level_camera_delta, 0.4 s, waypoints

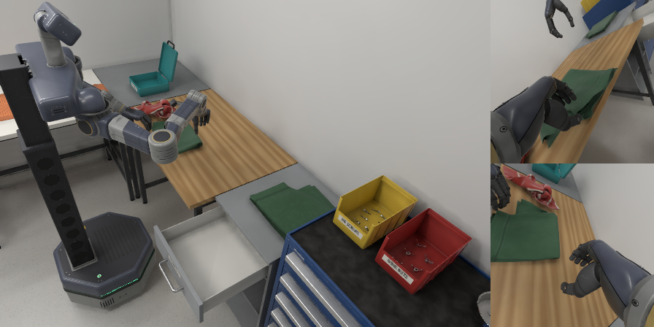R -156 865 1302, 0 100 0, 3 0 100, 52, tips 15 13 125, 21 80 125, 4 80 125, -13 81 122, -28 82 110. L -447 989 1421, 35 94 -4, -93 35 9, 31, tips 15 -24 124, 21 -70 125, 4 -70 125, -13 -71 122, -28 -73 110. Base. Camera 1857, 5 63 77, 100 -8 0

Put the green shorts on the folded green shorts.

R500500500500500500501t500500500i500500500m500500500r500500500l500500500 L497474512500489510507t500504500i500497500m500496500r500496500l500496500 B500500500
